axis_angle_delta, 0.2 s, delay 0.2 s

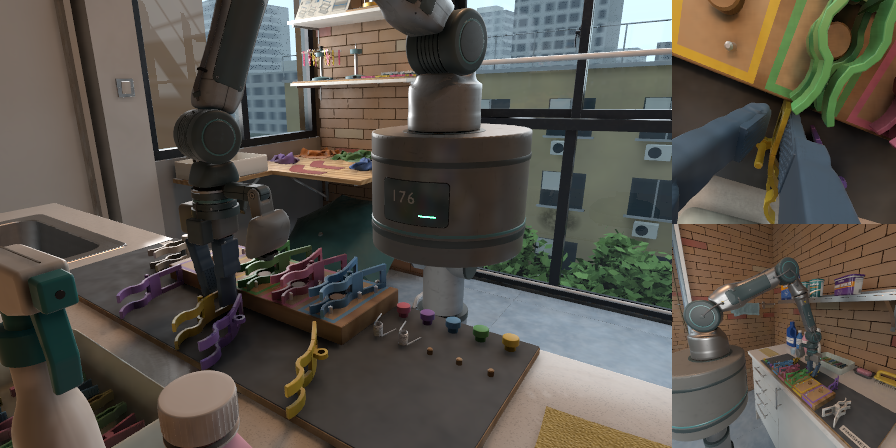R 554 -125 40, 0 0 -100, -7 100 0, 15. Base. Camera 967 414 347, -76 -58 -28, -60 80 -3

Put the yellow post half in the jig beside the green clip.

position: 0.0 0.0 0.0; rotation: 0.16 -0.99 -0.01 0.5; gripper: 0.0
base: 0.0 0.0 0.0
